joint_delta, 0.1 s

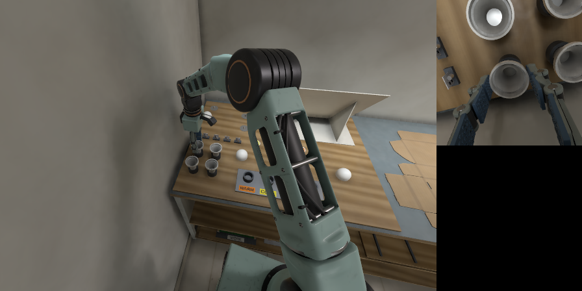R joints -37 50 13 77 -12 55 -46, 451 424 87, 0 0 -100, -99 -15 0, 54. Torso joints 381. Base. Camera -7 161 693, 61 22 -77, 34 -94 0

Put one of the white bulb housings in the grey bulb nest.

R501494501500501505499495 B500500500
